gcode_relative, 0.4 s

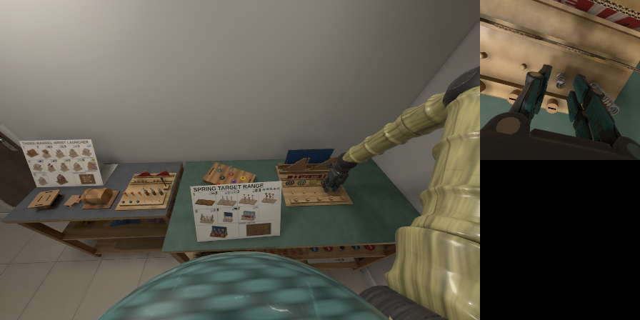R 647 -586 863, 0 0 -100, -4 -100 0, 37. Base. Camera 131 -7 1664, 70 -5 -71, -8 -100 0

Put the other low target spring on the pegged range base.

G91 G1 X-0.5 Y0.3 Z-21.1
